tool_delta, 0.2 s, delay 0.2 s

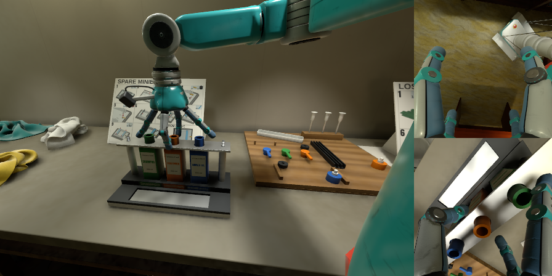R -82 160 371, 2 100 1, 13 -1 99, 58, tips 0 -36 123, 90 0 114, 0 36 123, -96 0 108. L -403 -115 -118, 0 100 0, 70 0 71, 126, tips 0 73 123, 73 0 123, 0 -73 123, -73 0 123. Base. Head -46 23. Camera 1107, 0 39 92, 100 0 0

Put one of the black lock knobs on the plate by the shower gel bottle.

R499501462i505500496m500500500r500500500 L500500500 B500500500 E501500
